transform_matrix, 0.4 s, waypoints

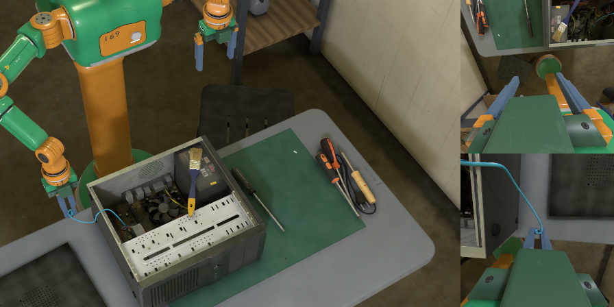R 397 -302 94, 20 1 -98, -1 -100 -1, 10. L 347 155 405, 0 0 -100, 0 -100 0, 80. Camera 1364 -487 1690, -47 33 -81, 51 86 6
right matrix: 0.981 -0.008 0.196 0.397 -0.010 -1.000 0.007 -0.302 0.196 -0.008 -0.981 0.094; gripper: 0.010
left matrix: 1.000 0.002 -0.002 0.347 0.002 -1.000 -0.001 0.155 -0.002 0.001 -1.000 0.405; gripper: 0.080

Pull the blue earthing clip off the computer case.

right matrix: 0.979 -0.009 0.204 0.409 -0.010 -1.000 0.003 -0.308 0.204 -0.005 -0.979 0.067; gripper: 0.000
left matrix: 1.000 0.002 -0.002 0.346 0.002 -1.000 -0.002 0.155 -0.002 0.002 -1.000 0.405
